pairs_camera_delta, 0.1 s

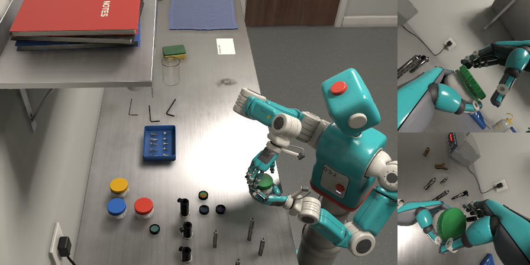R 178 127 1247, -2 72 69, -74 46 -49, 63, tips 10 -8 81, 14 69 82, 3 70 83, -8 70 80, -18 69 68. L 172 138 1272, -56 -77 30, 80 -40 45, 42, tips 10 -6 83, 14 -66 83, 2 -51 83, -8 -56 80, -19 -57 72. Camera 1114, 1 -72 -69

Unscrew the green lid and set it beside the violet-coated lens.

R: position x=+0 y=+3 z=+7 rotation rx=-0.5 ry=+0.4 rz=-0.4 grip=-6 thumb thumb_x=+0 thumb_y=+5 thumb_z=+1 index index_x=+0 index_y=-7 index_z=+1 middle middle_x=+0 middle_y=-5 middle_z=+0 ring ring_x=+0 ring_y=-6 ring_z=+0 little little_x=+0 little_y=-4 little_z=+2 | L: position x=-1 y=-2 z=+1 rotation rx=+2.9 ry=-1.0 rz=+1.1 grip=-15 thumb thumb_x=+3 thumb_y=-35 thumb_z=-8 index index_x=-1 index_y=+21 index_z=+1 middle middle_x=+1 middle_y=+13 middle_z=-4 ring ring_x=+0 ring_y=+6 ring_z=-1 little little_x=+0 little_y=+0 little_z=+0
